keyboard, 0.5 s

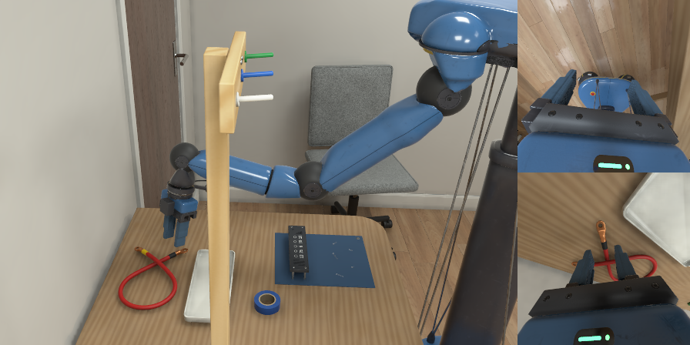R -201 782 1078, -15 98 -14, 69 0 -72, 39. L 498 839 542, -1 100 -1, -86 0 52, 94. Base. Camera 841, 1 48 88, 100 -3 0

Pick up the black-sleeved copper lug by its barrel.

R> d2 f31 w1 x12
